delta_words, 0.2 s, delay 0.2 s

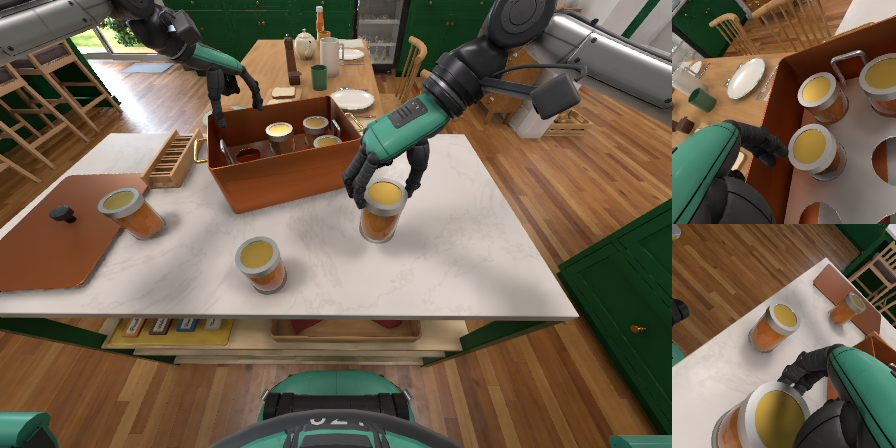R 74 249 252, 1 100 -2, -98 0 -20, 62, tips 16 7 125, 24 84 125, 5 83 125, -10 43 56, -22 41 51. L -214 243 505, 1 100 1, -59 1 -81, 84, tips 15 3 124, 23 -96 126, 6 -96 125, -10 -40 65, -21 -39 59. Base. Head 0 43. Camera 418, 0 79 61, 100 0 0

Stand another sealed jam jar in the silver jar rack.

R left 64 up 54 away 69 cw 18 close 15t501533494i499481498m501484496r500499500l500500500 L left 92 down 2 near 82 cw 16t500500500i500500500m500500500r500500499l500499499 B500500500
